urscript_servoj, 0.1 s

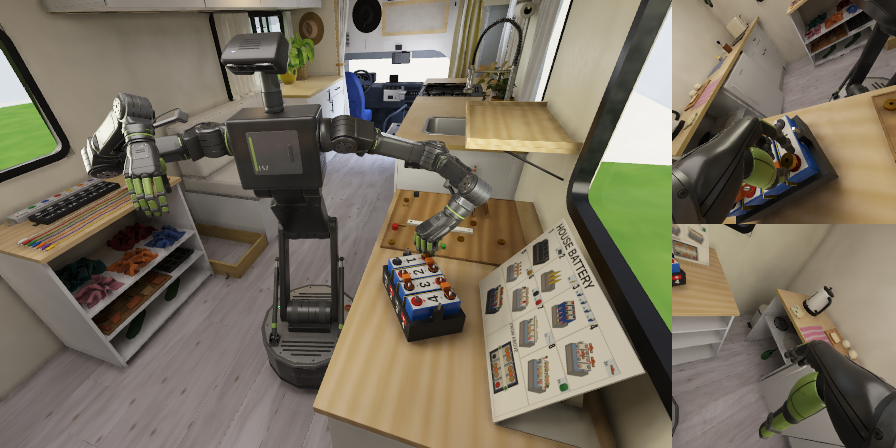R joints 86 62 -46 129 -92 95 -139, 380 -210 382, 0 -1 -100, 92 39 0, 96, tips 15 -12 123, 21 106 124, 4 106 125, -13 107 122, -28 104 102. L joints -34 66 39 99 108 -90 -82, 287 462 135, 1 0 -100, -24 97 0, 3, tips 4 -33 124, 26 -59 126, 7 -44 69, -10 -42 62, -21 -40 56. Torso joints 457. Base. Camera 1005 282 726, -82 -10 -56, -7 100 -7
servoj([1.4991, 1.0907, -0.8103, 2.2497, -1.6006, 1.6605, -2.4291]) # right
rq_move(0) # right
set_thumb([0.015, -0.012, 0.123]) # right
set_index([0.021, 0.106, 0.124]) # right
set_middle([0.004, 0.106, 0.125]) # right
set_ring([-0.013, 0.107, 0.122]) # right
set_little([-0.028, 0.104, 0.102]) # right
servoj([-0.6007, 1.1536, 0.6857, 1.7222, 1.8826, -1.5629, -1.4227]) # left
rq_move(246) # left
set_thumb([0.004, -0.033, 0.124]) # left
set_index([0.026, -0.059, 0.126]) # left
set_middle([0.007, -0.044, 0.069]) # left
set_ring([-0.010, -0.042, 0.062]) # left
set_little([-0.021, -0.040, 0.056]) # left
set_torso([0.457])
set_base([0.000, 0.000, 0.0000])

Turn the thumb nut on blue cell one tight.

servoj([-0.6004, 1.1543, 0.6836, 1.7220, 1.8827, -1.5616, -1.4237]) # left
rq_move(252) # left
set_thumb([0.000, -0.034, 0.124]) # left
set_index([0.030, -0.059, 0.126]) # left
set_little([-0.021, -0.040, 0.055]) # left
